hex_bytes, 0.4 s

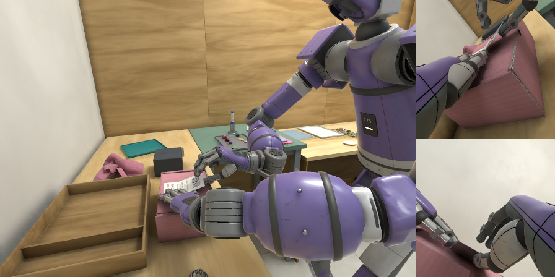R -30 279 544, -85 50 -16, -49 -87 -9, 16, tips 16 29 125, 24 60 125, 6 60 125, -10 40 66. L -65 362 435, -23 93 28, 50 36 -79, 30, tips 56 -104 75, 29 -143 97, 6 -154 101, -17 -145 98. Base. Camera 387, -1 30 95, 100 4 0

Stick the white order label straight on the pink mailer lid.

7F877D71C800800800DFF7F981B7FE800800800800800800800800800800800800800800800D918008008007F37F97FA7F18037FE7FA8067F37FC801800
